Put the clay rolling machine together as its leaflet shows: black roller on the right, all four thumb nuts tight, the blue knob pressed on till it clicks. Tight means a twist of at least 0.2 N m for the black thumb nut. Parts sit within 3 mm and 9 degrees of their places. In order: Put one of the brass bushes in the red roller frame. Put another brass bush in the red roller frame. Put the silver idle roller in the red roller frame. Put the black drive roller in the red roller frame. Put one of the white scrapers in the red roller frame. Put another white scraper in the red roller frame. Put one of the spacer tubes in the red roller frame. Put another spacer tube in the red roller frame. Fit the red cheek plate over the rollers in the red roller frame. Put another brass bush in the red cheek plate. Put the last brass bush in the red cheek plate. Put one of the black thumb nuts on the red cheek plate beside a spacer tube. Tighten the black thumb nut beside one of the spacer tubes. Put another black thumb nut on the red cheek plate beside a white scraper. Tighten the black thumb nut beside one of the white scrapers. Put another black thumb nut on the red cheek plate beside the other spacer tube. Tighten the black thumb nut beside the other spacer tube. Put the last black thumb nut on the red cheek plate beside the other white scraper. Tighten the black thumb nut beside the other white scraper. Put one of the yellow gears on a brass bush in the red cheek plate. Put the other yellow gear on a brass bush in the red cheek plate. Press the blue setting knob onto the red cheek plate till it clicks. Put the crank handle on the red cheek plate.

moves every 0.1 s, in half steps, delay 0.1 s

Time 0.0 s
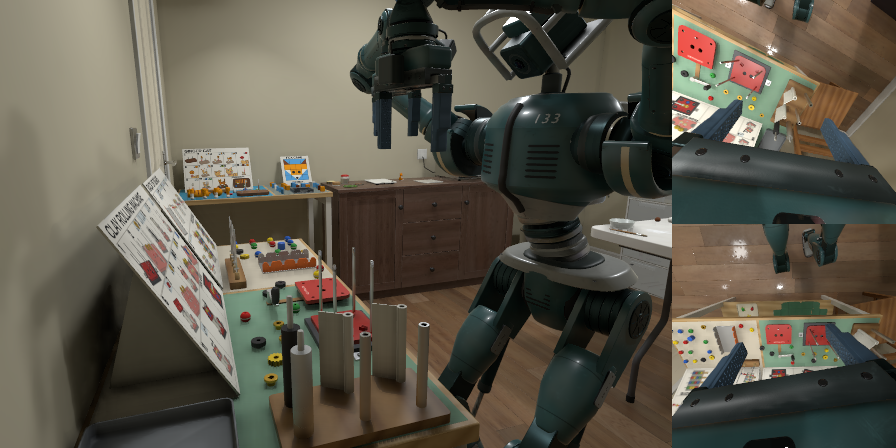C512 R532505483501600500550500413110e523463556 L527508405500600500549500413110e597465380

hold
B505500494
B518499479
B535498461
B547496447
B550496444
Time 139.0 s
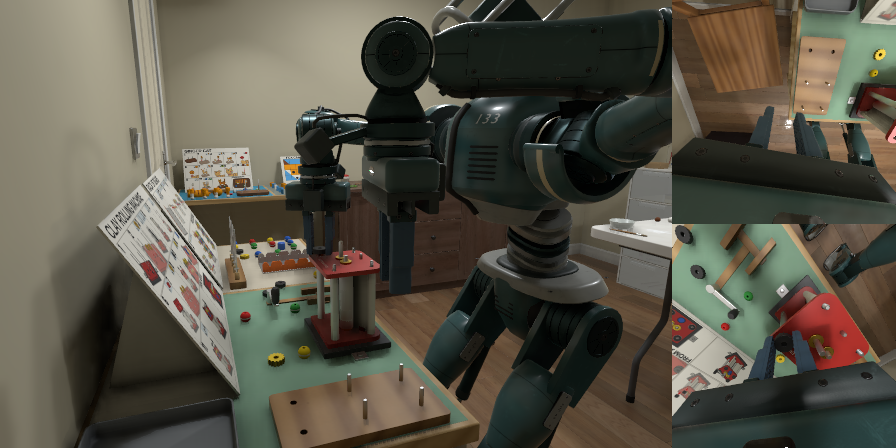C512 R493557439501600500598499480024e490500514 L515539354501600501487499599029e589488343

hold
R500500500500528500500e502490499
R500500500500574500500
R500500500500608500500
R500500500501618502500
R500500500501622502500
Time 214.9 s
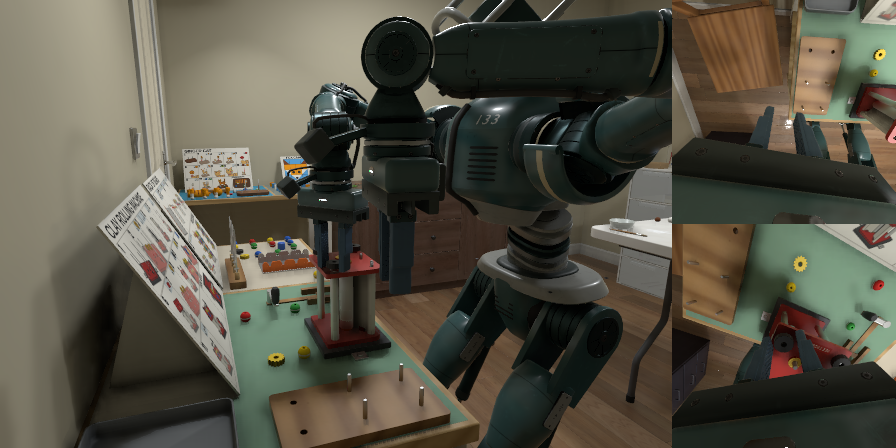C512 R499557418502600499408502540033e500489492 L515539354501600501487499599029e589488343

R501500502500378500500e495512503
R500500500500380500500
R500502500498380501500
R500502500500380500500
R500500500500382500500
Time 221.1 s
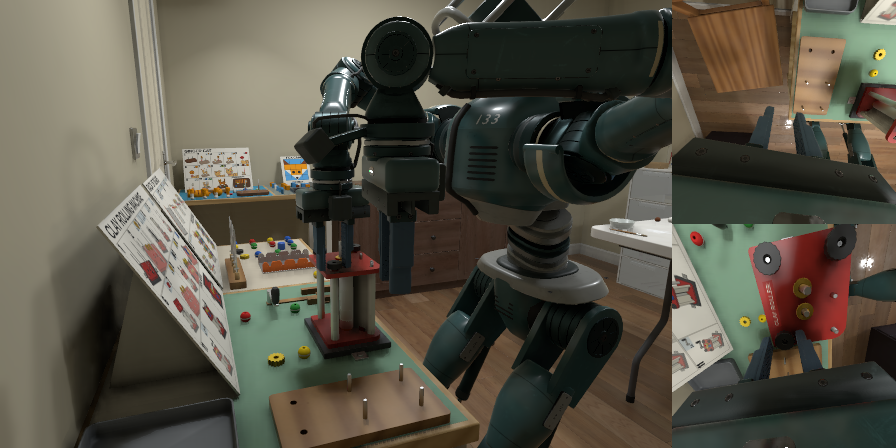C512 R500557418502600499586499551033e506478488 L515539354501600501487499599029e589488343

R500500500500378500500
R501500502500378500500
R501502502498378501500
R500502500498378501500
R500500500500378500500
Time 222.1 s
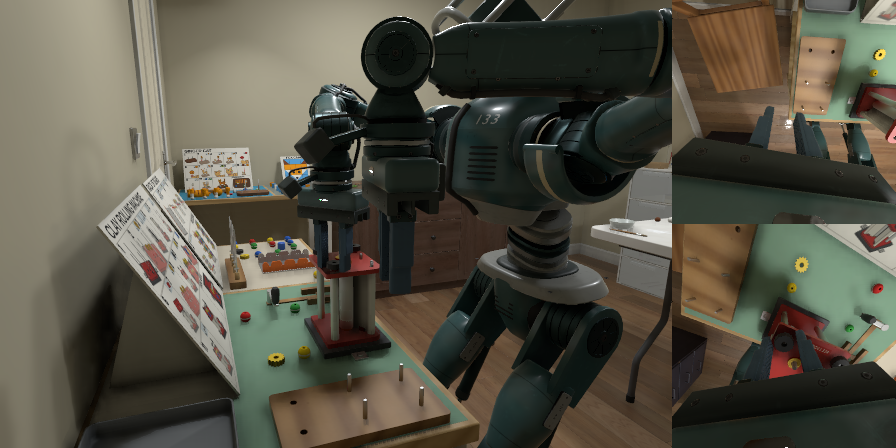C512 R500557418502600500407502536033e499490492 L515539354501600501487499599029e589488343

R500500500499378498500
R500500500500378500500
R500500500498376501500
R500500500498378501500
R500500500500378500500
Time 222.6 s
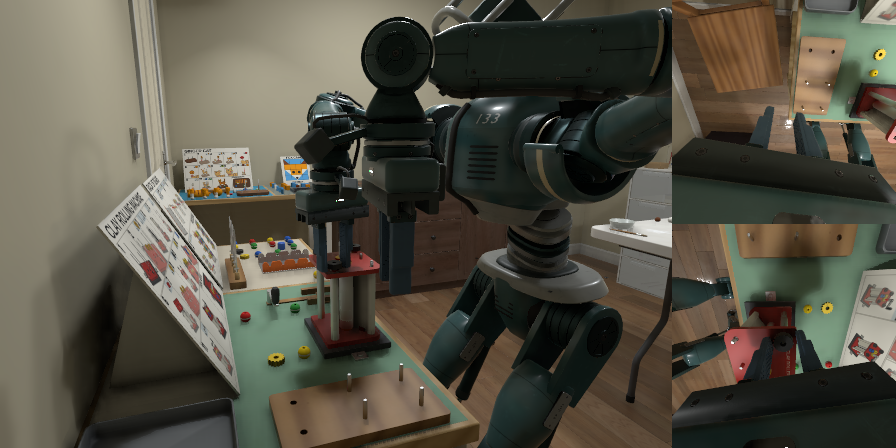C512 R499557418502600499427501431033e498494493 L515540354501600501487499599029e589488343

R502500499500378500500
R502502499500378500500
R501500502500378500500
R500500500500386500500
R500500500499426498500
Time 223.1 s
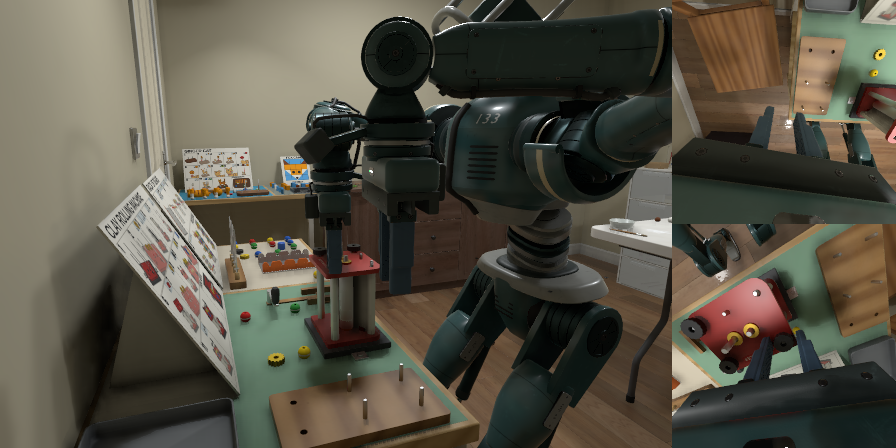C512 R500557418502600500529499404033e497497492 L515539354501600501487499599029e589488343

hold
R498500501500496500500
hold
R500500500500500500467
hold
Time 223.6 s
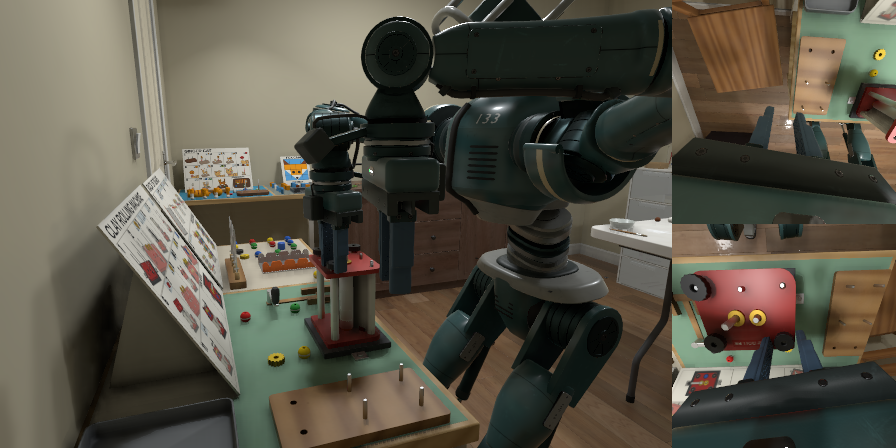C512 R499557418502600500549499413030e497498493 L515539354501600501487499599029e589488343

hold
hold
R500500500500508500500
R500500500500550500500
R500500500501596502500e504482502
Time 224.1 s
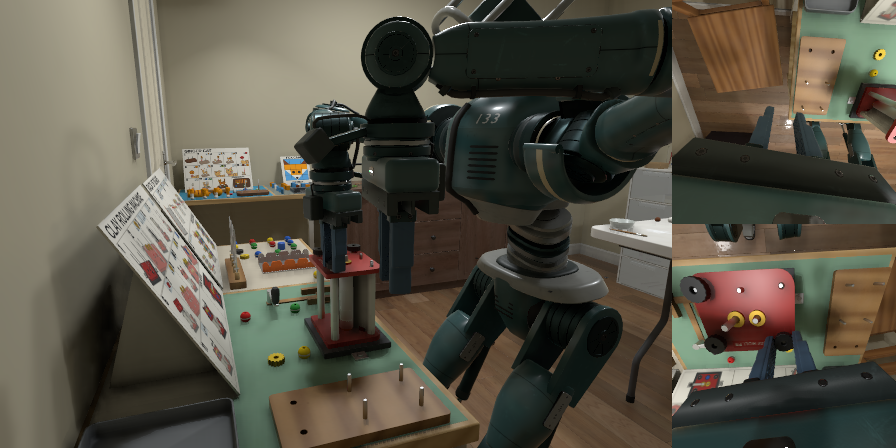C512 R500557418502600499536499407024e497497493 L515539354501600501487499599029e589488343

R500500500501618502500
R500500500502620499500
R500500500502622499500
R500500500502624499500
R499500498503622501500
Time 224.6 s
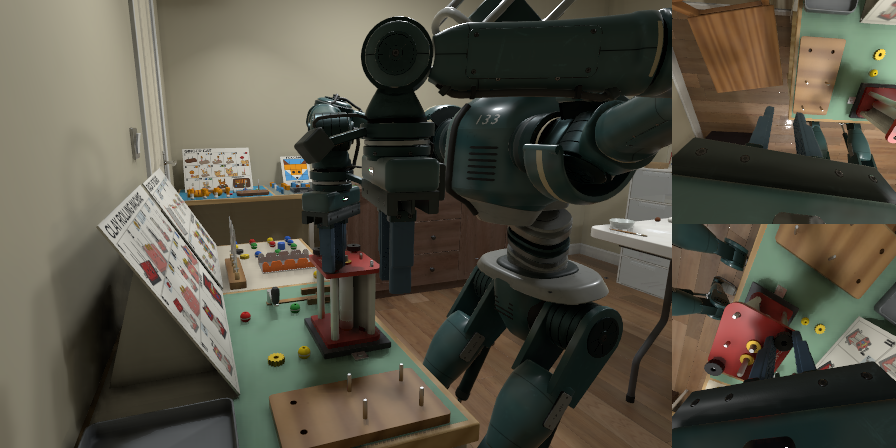C512 R500557418502600499433500426024e498494493 L515539354501600501487499599029e589488344

R499500498503622501500
R499500498502622499500
R499500498500622500500
R499498498500622500500e508476495
R499498498500622500500
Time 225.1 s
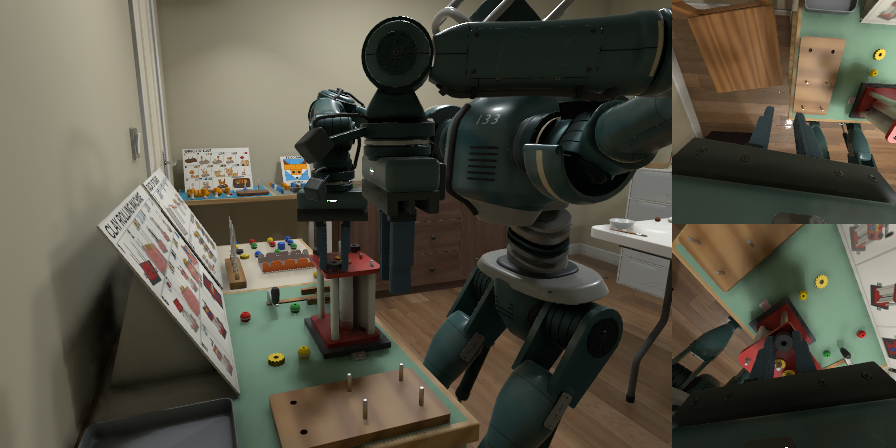C512 R500557418501600499404502528024e499489492 L515539354501600501487499599029e589488344

R498498497500622500500
R498498497502622499500
R498498497500624500500
R496498498500622500500
R496498498500622500500
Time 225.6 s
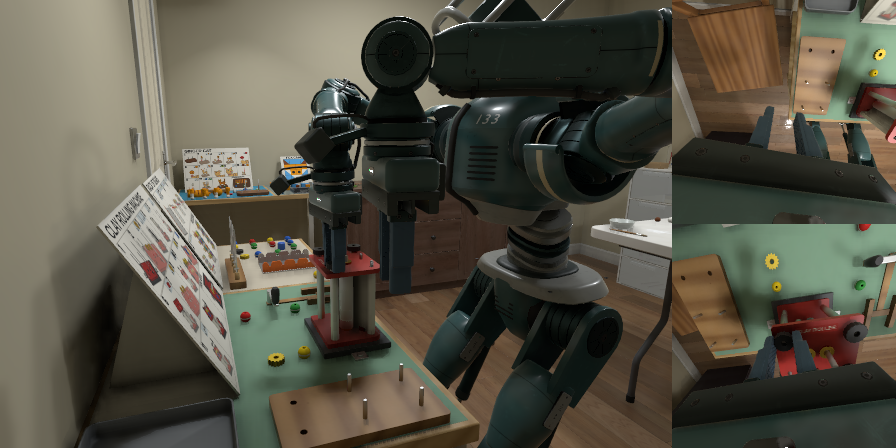C512 R500557418502600500483501599024e502485491 L515539354501600501487499599029e589488343

R496498498500622500500e516472492
R496498498501624502500
R499498498501626502500
R499498498500624500500
R498498497499616498500
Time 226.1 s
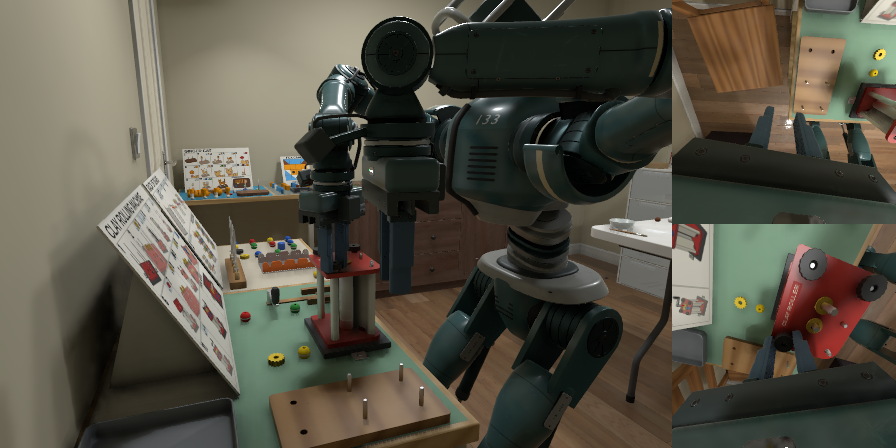C512 R500557418501600500581499559025e506478489 L515539354501600501487499599029e589488343

R498498497500574500500
R498498497500530500500
hold
R497498499
R497498499498502501510
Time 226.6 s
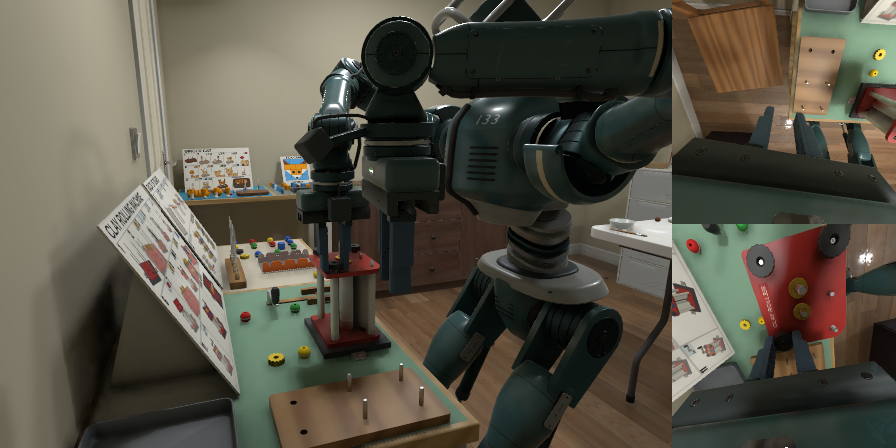C512 R500557418502600500596498529024e507476488 L515539354501600501487499599029e589488344

R497498499500502500509
R500498500500500500500
hold
hold
hold
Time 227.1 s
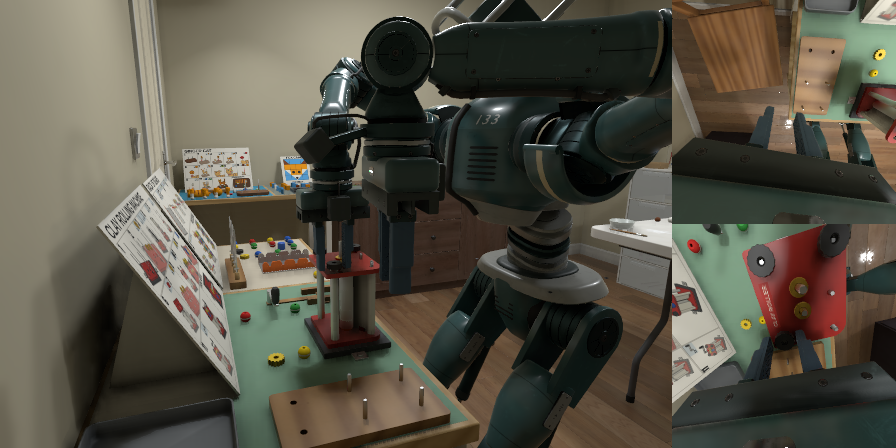C512 R500557418502600499596499529033e507476488 L515539354501600501487499599029e589488343

R498480501500500500505
R495458508
R484442527
R472440552
R461456578
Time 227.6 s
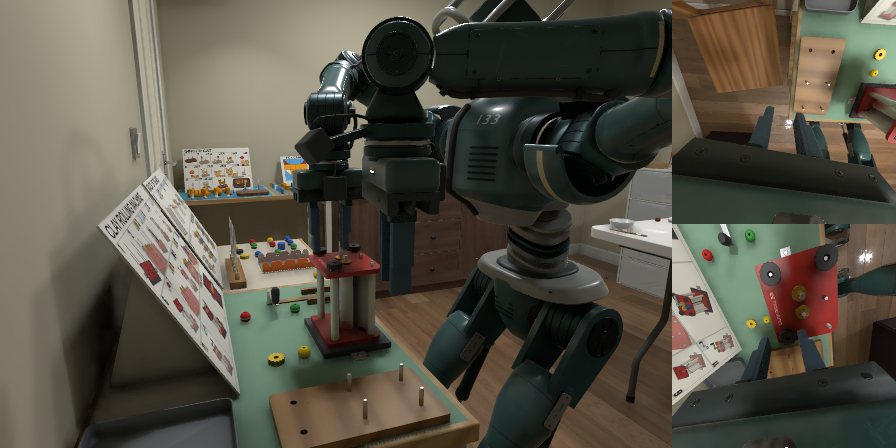C512 R496546423501600499596499529038e507470495 L515540354501600501487499599029e589488343

R453478596
R449498601
R445504603
R446508604
R448508603
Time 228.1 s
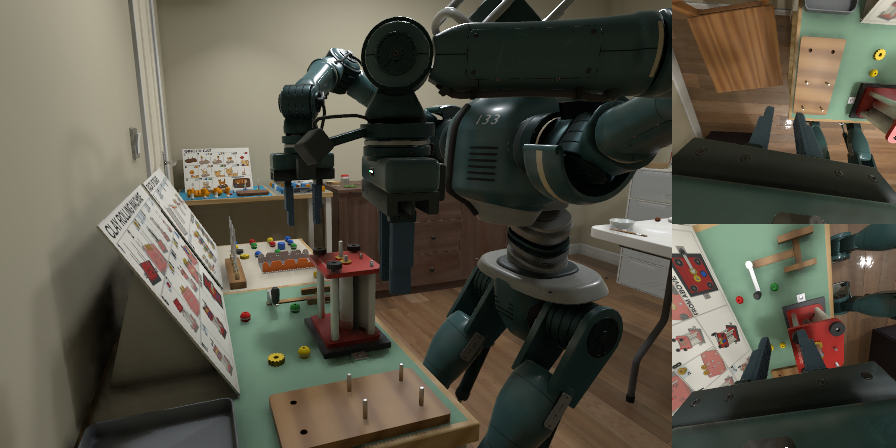C512 R483544450501600499596499529038e501467519 L515539354501600501487499599029e589488343

R449508605
R448508603
R448508603503498501500
R448508603e499526582
R449508605e500536584
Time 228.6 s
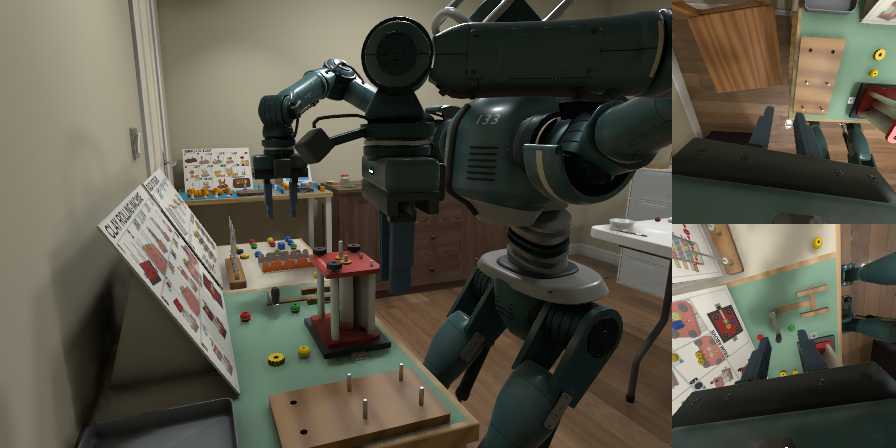C512 R469546477501600499595499530038e500470542 L515539354501600501487499599029e589488343

R449508605e502546583
R448508603
R448508603502500499500e509540566
R448508603e509542558
R448508603
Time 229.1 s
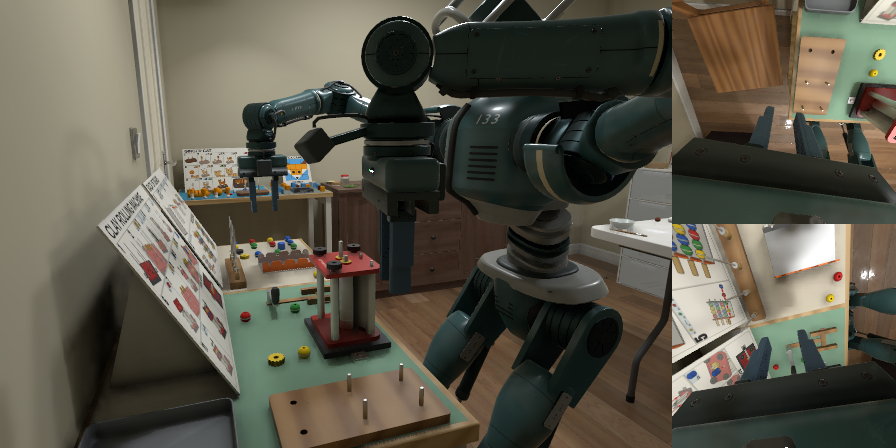C512 R455549505502600499595499530038e502482562 L515539354501600501487499599029e589488343

R449508605
R450508602
R450508602
R450510602
R449520598
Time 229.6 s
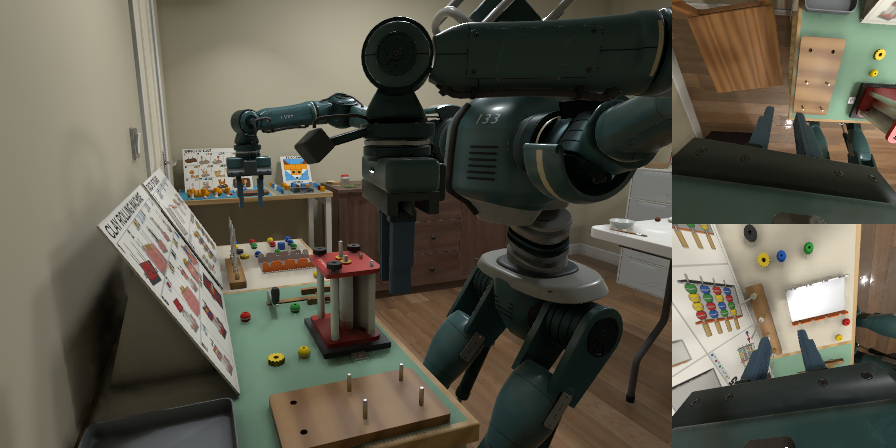C512 R441551532502600499595499530038e505488570 L515539354501600501487499599029e589488343

R455538589
R461560578
R465578571
R468588564
R468590561
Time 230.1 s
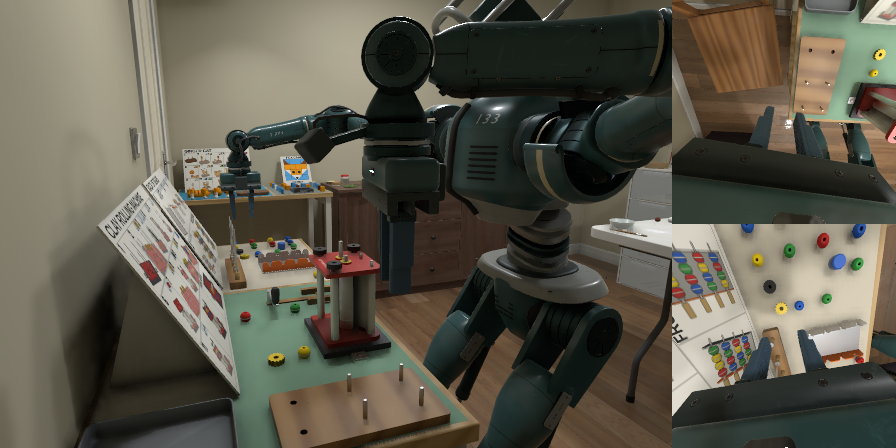C512 R431568554502600499595499530038e502498569 L515539354501600501487499599029e589488343

R471588557501498502500
R473584551
R479564533
R488540518
R496518505
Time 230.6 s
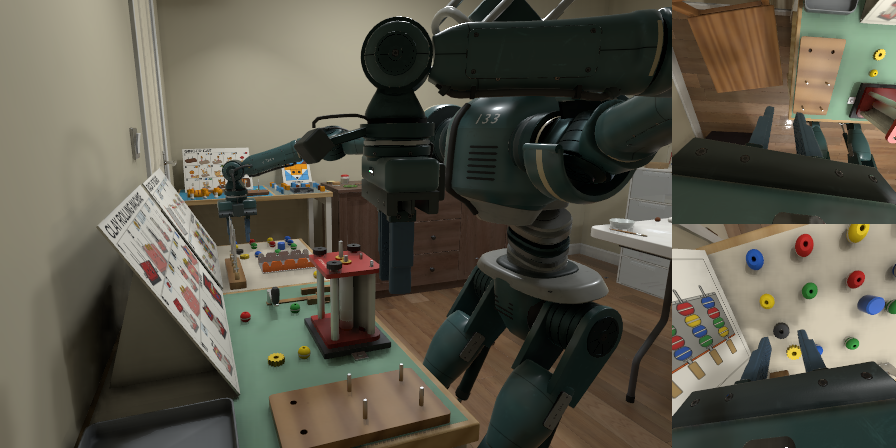C512 R425586565501600500595499531038e497511561 L515539354501600501487499599029e589488343

hold
hold
hold
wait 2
R498506497
R497514495
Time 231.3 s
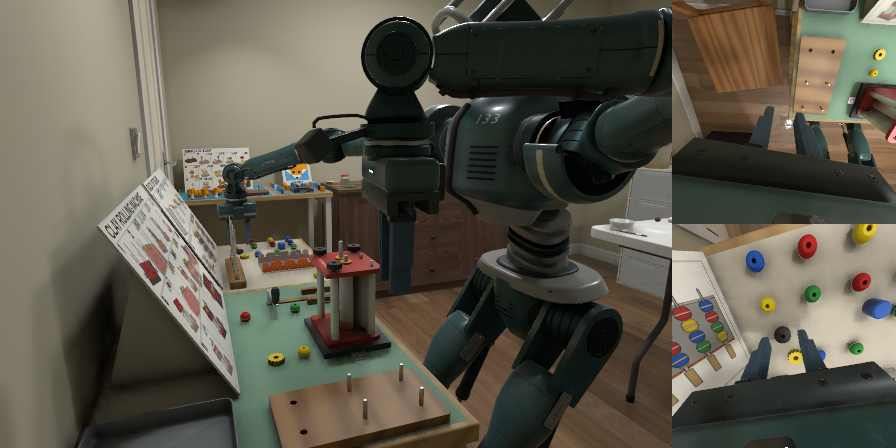C512 R425587565501600500595499531038e497512561 L515539354501600501487499599029e589488343

R497524495
R498530497
R499526498
R500518500
R500510500
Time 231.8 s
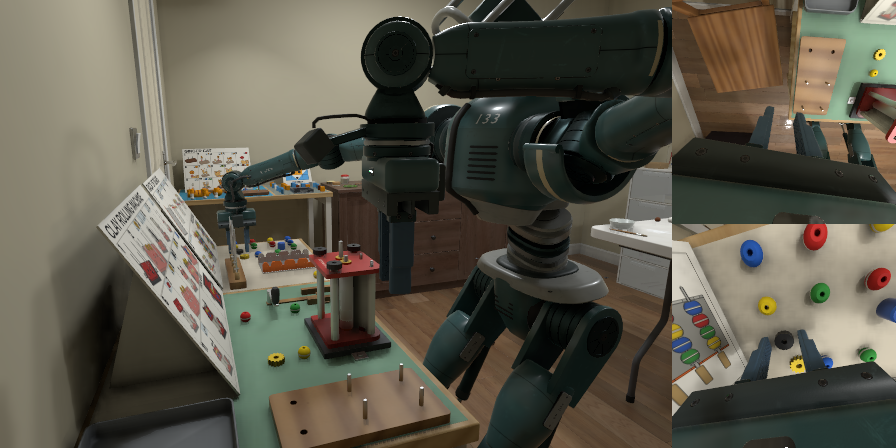C512 R425593565501600500595499531038e496516558 L515539354501600501487499599029e589488343

hold
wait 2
R500498500500500500462
hold
R500500500
hold
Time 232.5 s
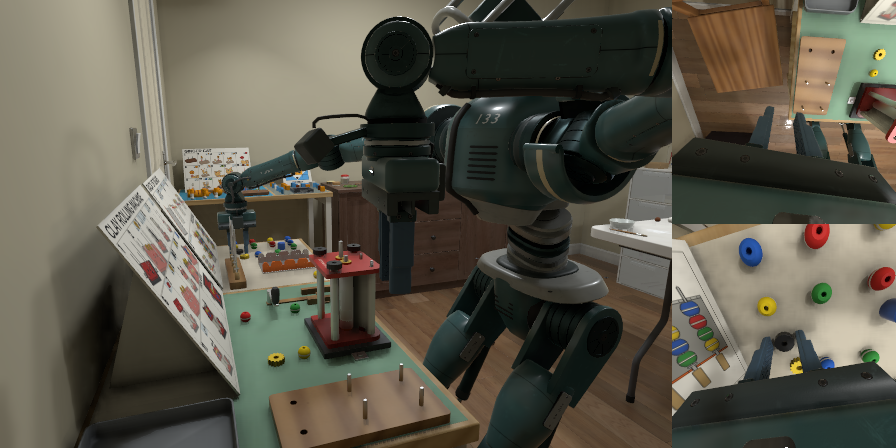C512 R425594564501600500595499531025e496516558 L515539354501600501487499599029e589488343

hold
hold
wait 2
R501484497500498500500
R502466496500494500500
R508442487500482500500
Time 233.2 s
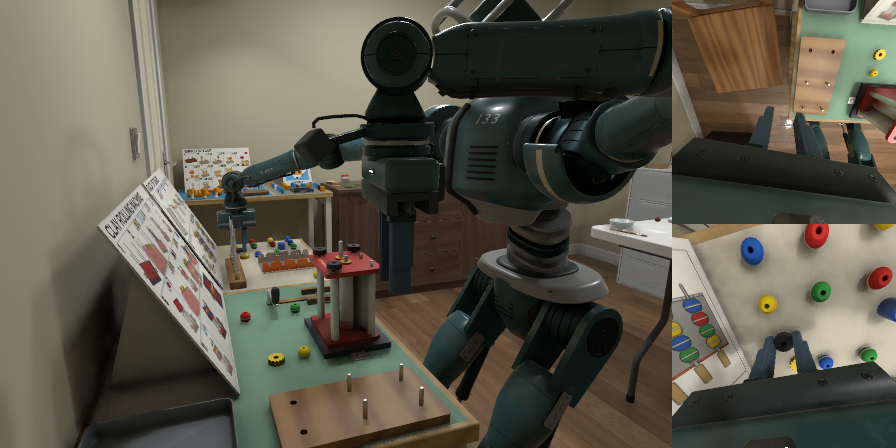C512 R425590564501600500595499533024e496514560 L515540354501600501487499599029e589488343

R519430474500468500500
R528432455499448498500
R537444443499434498500
R540462438499426498500
R542474437499426498500
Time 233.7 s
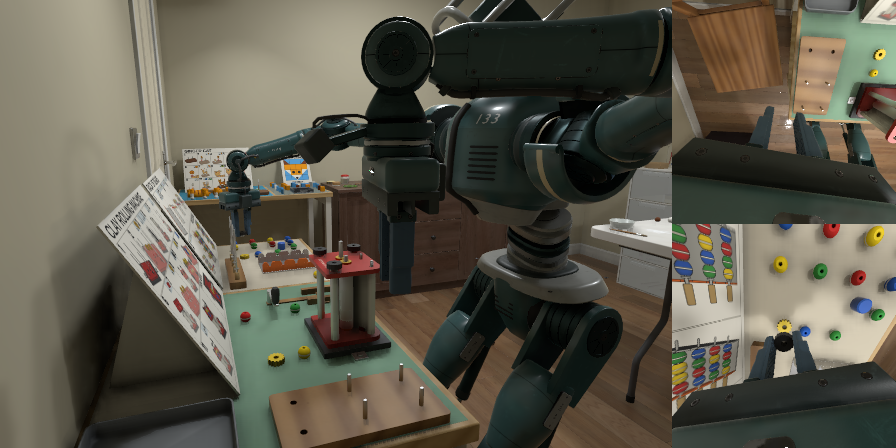C512 R433575552501600500567499574024e502502571 L515539354501600501487499599029e589488343

R539482436499426498500
R541484435499424498500
R540484438499426498500
R541484435499426498500e503486501
R541484435499424498500e501484497
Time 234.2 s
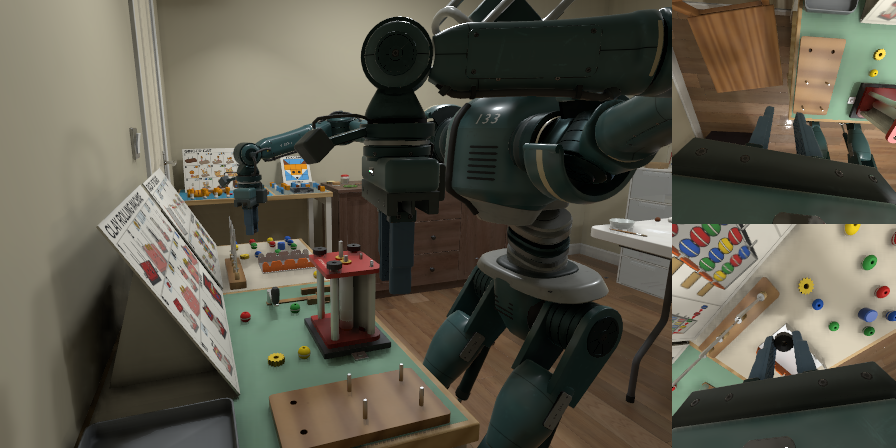C512 R444570535501600500504500600024e505498573 L515539354501600501487499599029e589488343

R541484435499426498500e499486496
R541482435499426498500
R539484436499426498500
R539484436497424499500
R541484435499424498500
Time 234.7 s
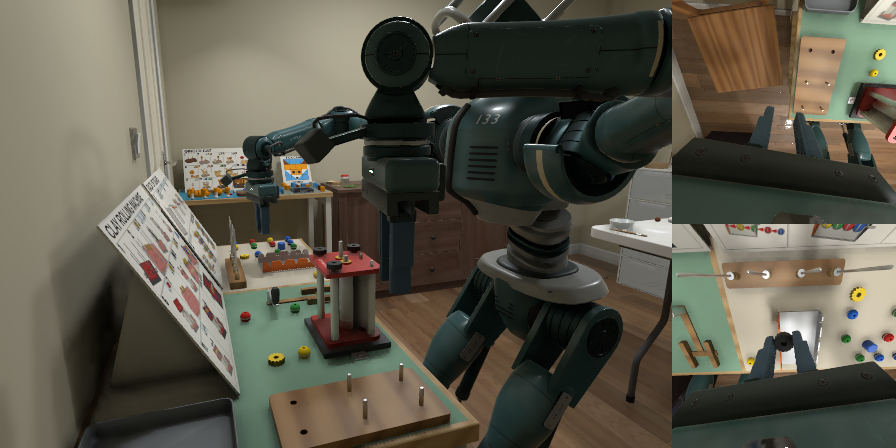C512 R455566518501600500439501579024e504496571 L515539354501600501487499599029e589488343

R541482435500426500500
R541482435500426500500e487486477
R539484436499426498500e486482471
R541484435499424498500
R541484435499424498500
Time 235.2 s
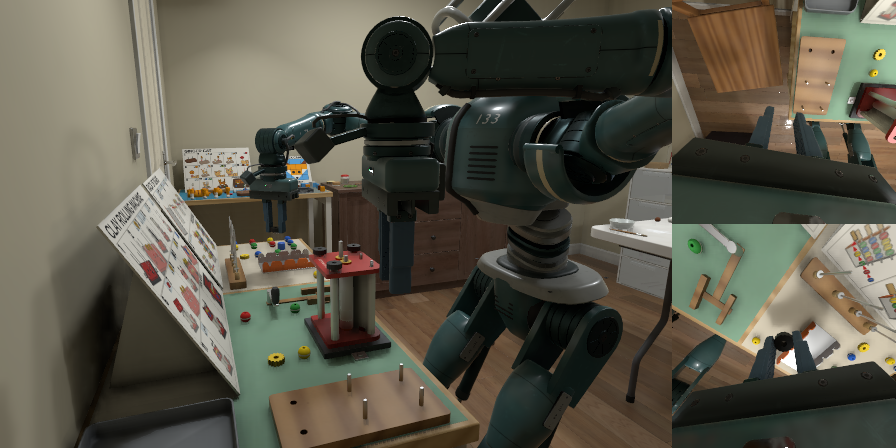C512 R466561500501600500402501522024e500492565 L515540354501600501487499599029e589488343

R539484439499430498500
R524490463499456498500
R508496487
hold
hold
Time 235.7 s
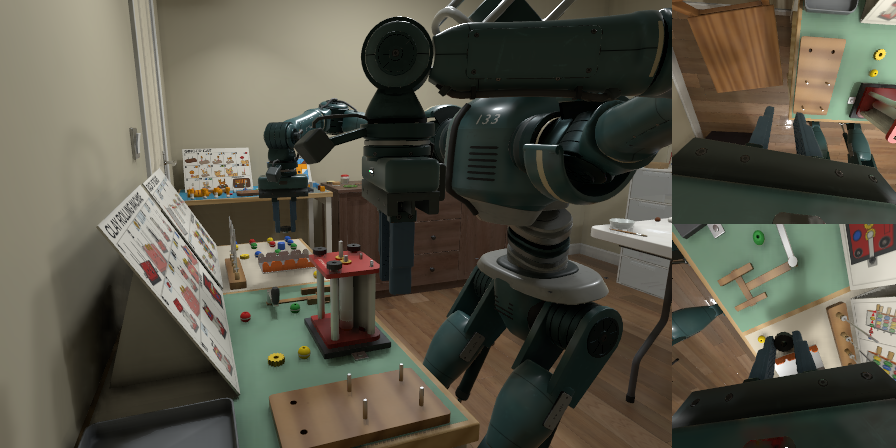C512 R471559492502600500401502488024e498492560 L515539354501600501487499599029e589488344

R517494475500470500500
R534488446500438500500
R543484434500424500500
R541484435500424500500e485484452
R541484435499424498500
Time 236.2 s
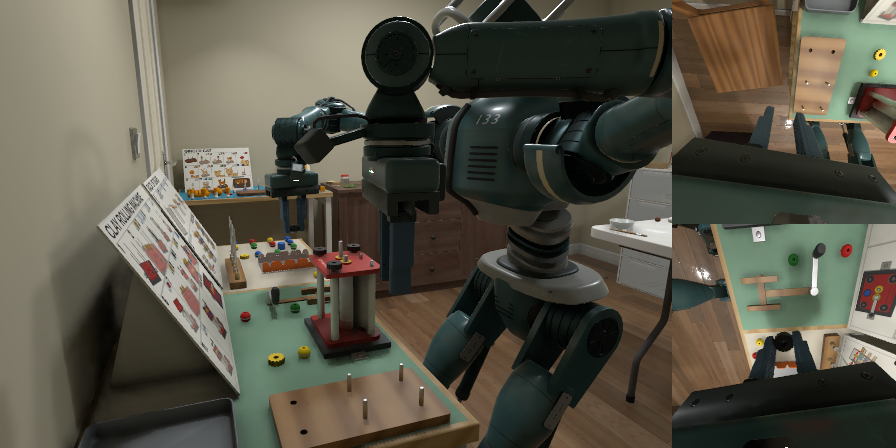C512 R479556480501600501419501442024e495490552 L515539354501600501487499599029e589488343

R543482434499426498500
R541484435497426499500
R542484437497424499500
R542484437500426500500
R541482435500426500500
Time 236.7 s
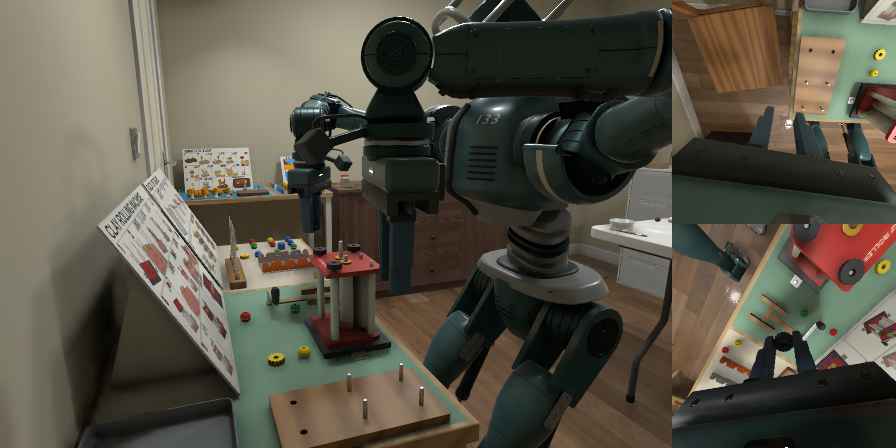C512 R490551463501600500475500403024e492489537 L515539354501600501487499599029e589488344

R541484435499426498500e496492436
R541484435499424498500
R541484435500424500500
R542484437500426500500
R542488437499426498500
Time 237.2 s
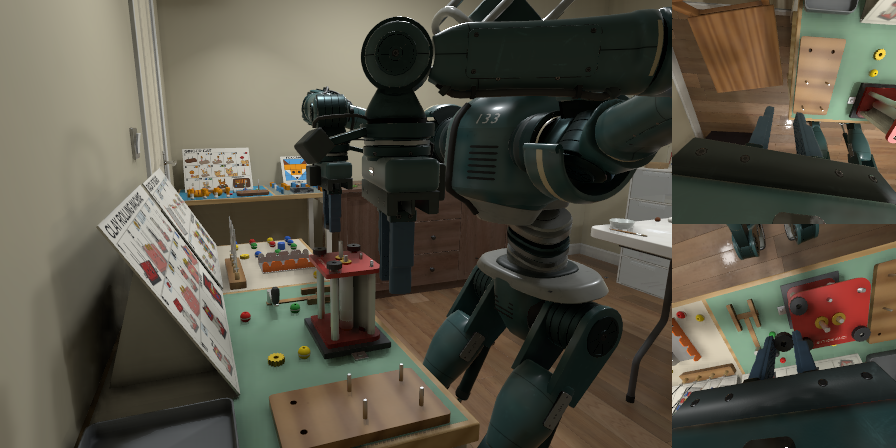C512 R501547446501600501543500410024e492488519 L515540354501600501487499599029e589488343

R542492437499424498500
R539500436498424501500
R540510438498426501500
R540522440499430498500
R534528446499438498500e516518444
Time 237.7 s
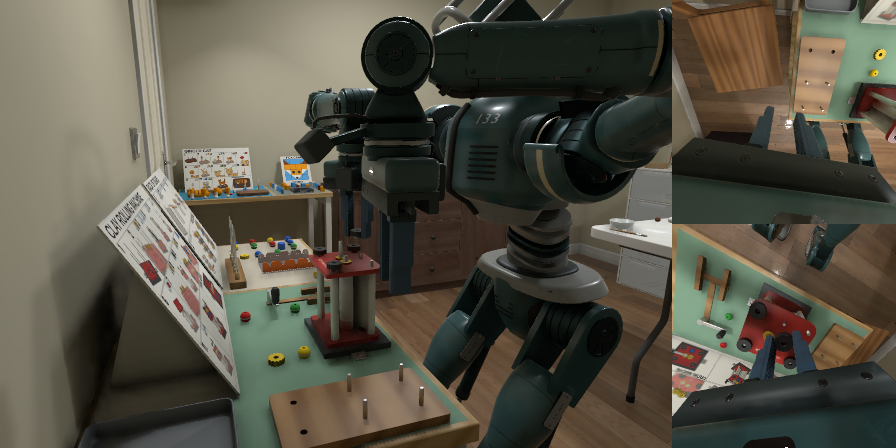C512 R512548429502600501590499457024e495492501 L515539354501600501487499599029e589488343

R525526462500456500500e514510460
R515518478498474501500
R506508491498488501500
hold
R500500500500500500500
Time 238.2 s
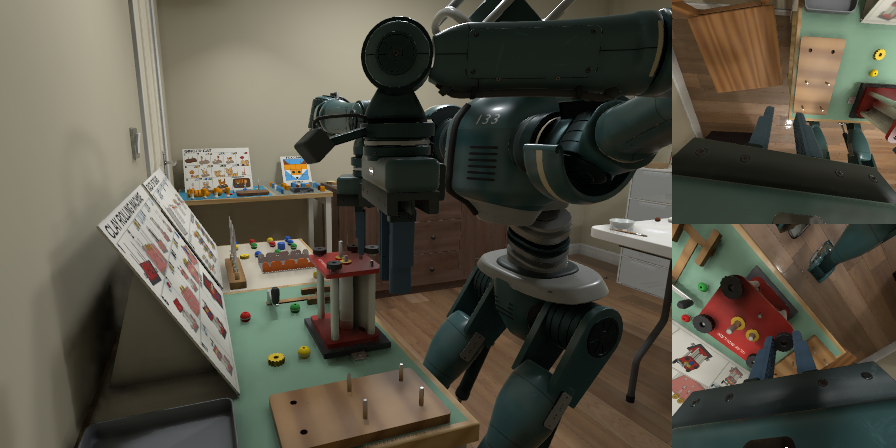C512 R516552423501600500598499479024e497493495 L515539354501600501487499599029e589488344

hold
R500500500
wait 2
R499502498
R499504498
R499508498
R499512498
R500514500
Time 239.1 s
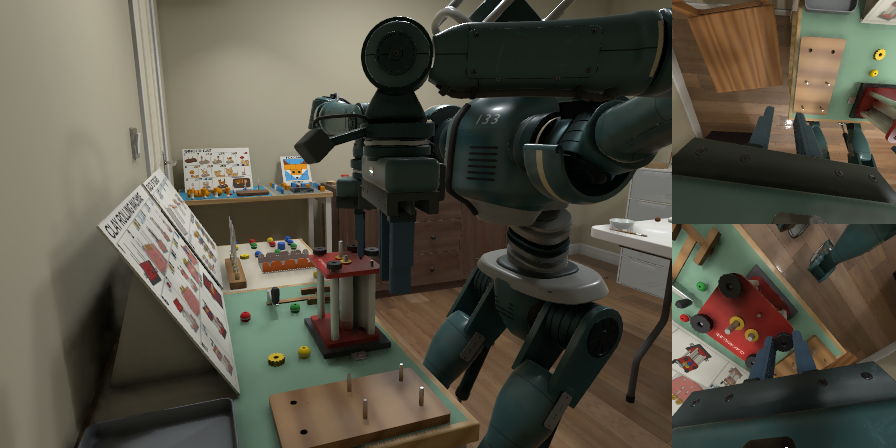C512 R516554423501600500598499479024e497494495 L515539354501600501487499599029e589488343

R500514500
R500510500
R500508500
hold
hold
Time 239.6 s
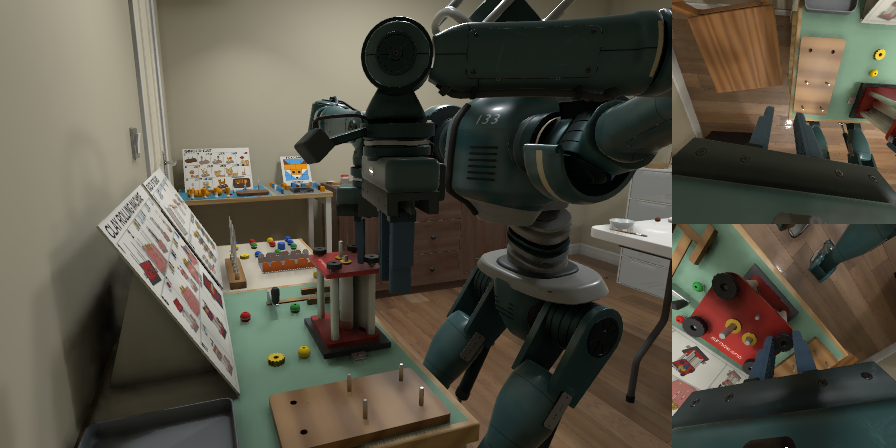C512 R516556423501600500598499479024e497496495 L515539354501600501487499599029e589488343

R500502500500548500500
R500502500500594500500
R500502500500614500500
R500502500501618502500
R500502500501616502500
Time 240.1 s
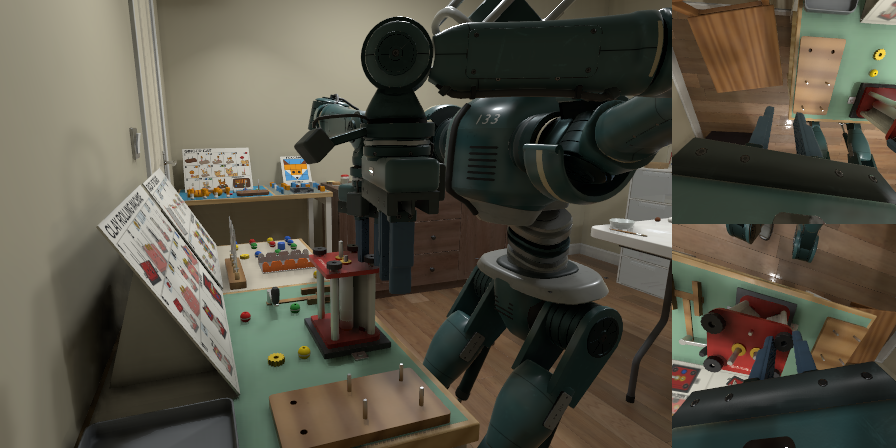C512 R516556423502600500556499417024e497494495 L515539354501600501487499599029e589488343

R500502500501616502500e506478498
R500502500501616502500
R500502500501616502500
R499502498500616500500
R499502498500616500500
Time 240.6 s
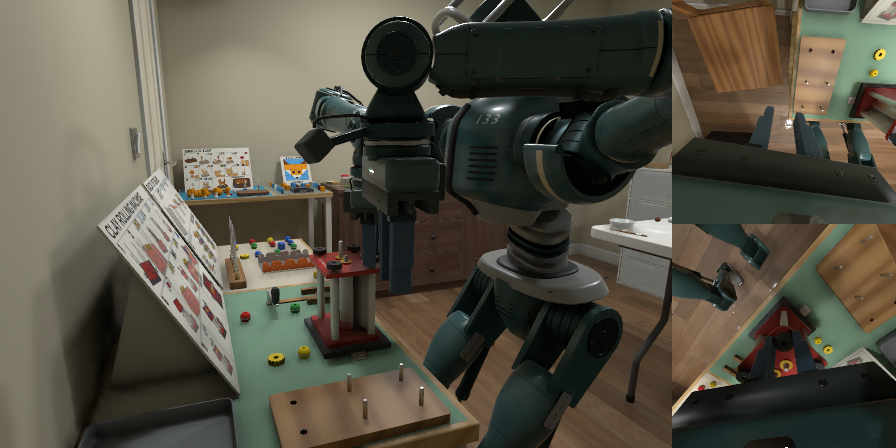C512 R516556423502600500455500411024e498489495 L515539354501600501487499599029e589488343

R499502498501616502500
R499502498501616502500e511474495
R499502498500616500500
R499502498500616500500
R498502497500618500500
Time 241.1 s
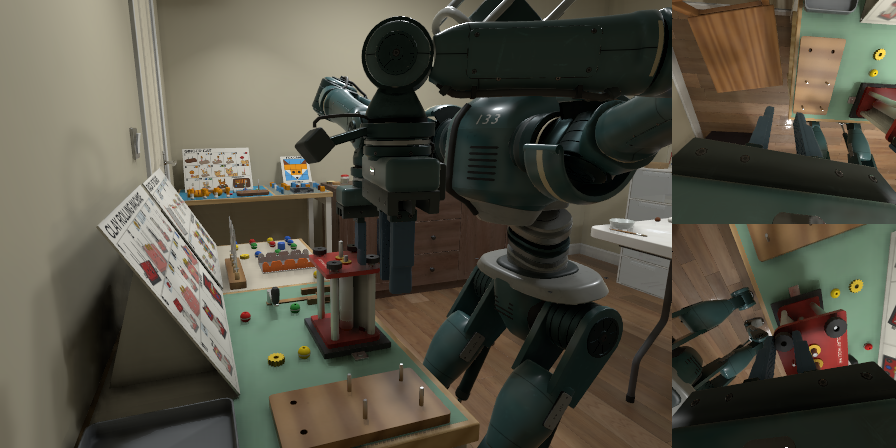C512 R516556423501600500400501495024e500483494 L515539354501600501487499599029e589488343

R498500497500618500500
R498500497500616500500e516470492
R498500497500616500500
R496500498501614502500
R496500498501616502500
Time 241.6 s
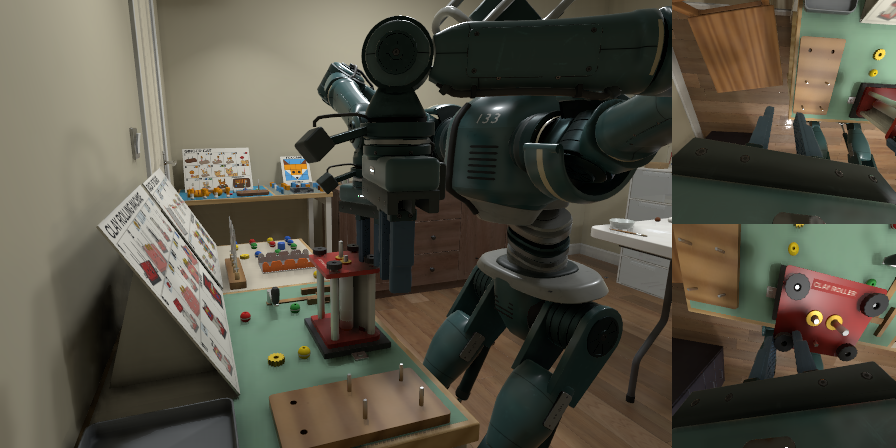C512 R516556423502600500448501585024e504476493 L515539354501600501487499599029e589488343

R496500498501616502500
R496500498501616502500
R496500498501616502500e532466486
R496500498501616502500
R496500498501616502500
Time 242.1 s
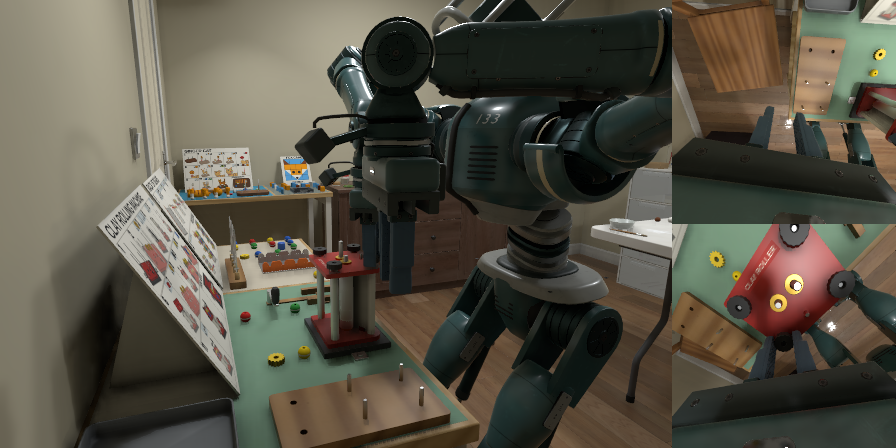C512 R516557423502600500550499587024e511468490 L516539354501600501487499599029e589488343

R496500498501608502500
R496500498501570502500
hold
R497498499500504500500
hold
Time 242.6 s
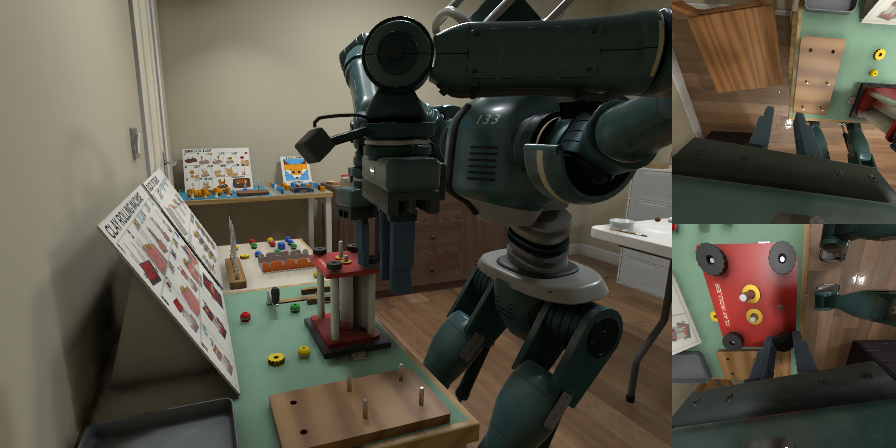C512 R516557423502600500587499550024e515464488 L515539354501600501487499599029e589488343

R497498499500500500510
R497498499500498500509
R497500499
hold
R500500500500492500500
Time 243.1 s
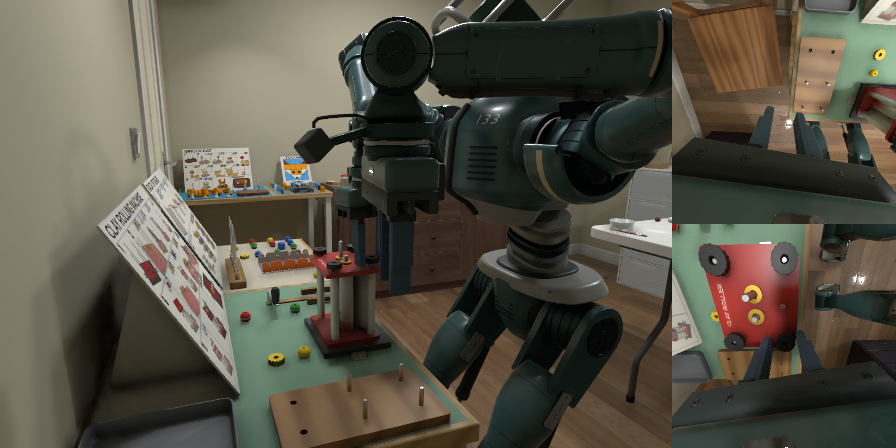C512 R515557423502600500587499550033e515464488 L515539354501600501487499599029e589488343

R502500499500452500500
R502500499500408500500
R500500500500388500500
R498500501500384500500
R500500500500382500500
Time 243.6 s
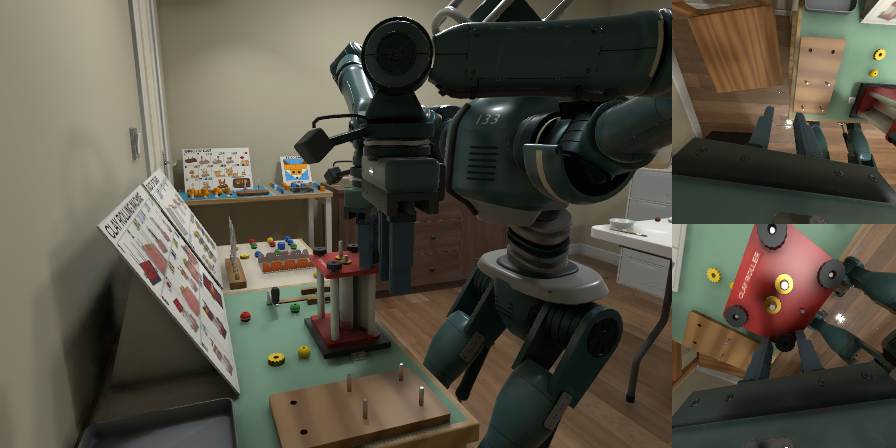C512 R516556423501600500527499596033e509470491 L515539354501600501487499599029e589488343

R500500500500382500500
R500502500500382500500
R500502500500382500500
R500500500499382498500
R500500500499382498500
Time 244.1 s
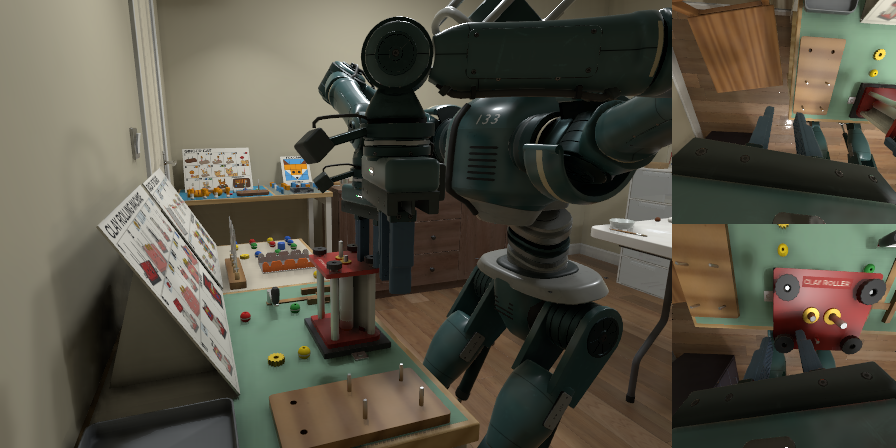C512 R516556423501600500427501569033e503479493 L515539354501600501487499599029e589488343

R500500500500384500500
R501500502500384500500e491520501
R500500500500382500500
R500500500500382500500
R500502500500382500500
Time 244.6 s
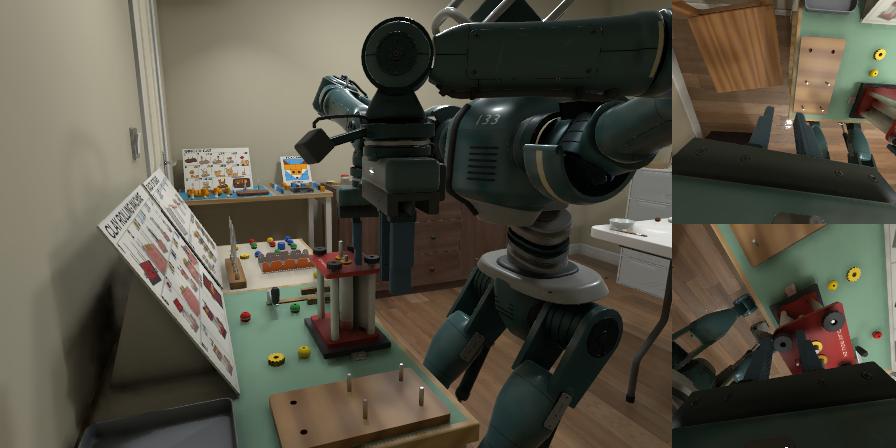C512 R515556423501600500405501469033e500485494 L515539354501600501487499599029e589488343

R500500500499382498500
R500500500499382498500
R500500500500382500500e494518499
R502502499500384500500
R503502501500382500500
